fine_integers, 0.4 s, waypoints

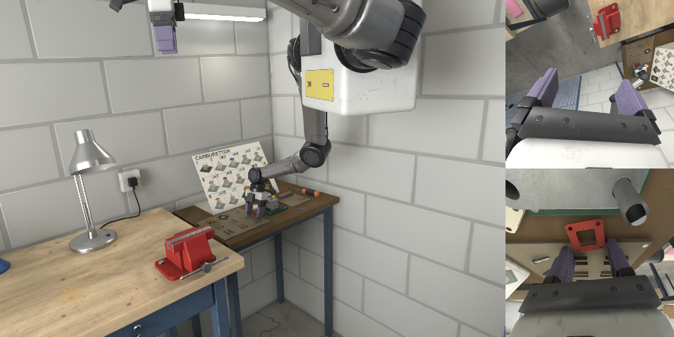R 196 -566 12, 20 13 -97, -64 77 -3, 55. L 448 -30 691, 0 0 -100, 0 -100 0, 94. Base. Camera 385 841 618, -13 -95 -27, -99 16 -6
19566,-56598,1159,-10004,27299,748,5522,44770,-3013,69083,31414,6,0,9400,0,0,0

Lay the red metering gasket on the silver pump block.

19506,-56564,957,-9884,27341,730,4022,44774,-3004,69074,31413,7,-2,9400,16,11,0
